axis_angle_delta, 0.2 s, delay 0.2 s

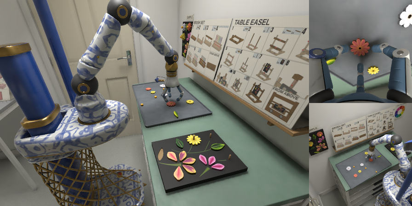R 496 98 46, 0 0 -100, 88 47 0, 61, tips 0 -39 141, 33 19 141, -33 19 141. Base. Camera 260 -673 470, 14 86 -49, 98 -20 -6

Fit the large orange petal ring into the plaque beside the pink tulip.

position: 0.0 0.0 -2.1; rotation: -0.01 0.00 -1.00 1.0; gripper: 6.1; thumb: 0.0 0.0 0.0; index: 0.0 0.0 0.0; middle: 0.0 0.0 0.0
base: 0.0 0.0 0.0
